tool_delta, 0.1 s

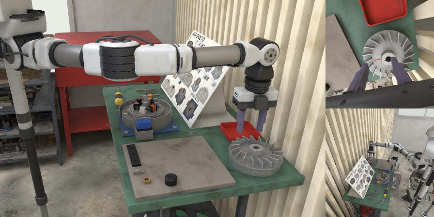R 261 424 777, 0 100 0, 99 0 16, 50. Base. Camera 519, 1 43 90, 100 -2 0

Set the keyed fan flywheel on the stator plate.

R486518528499499509500 B500500500
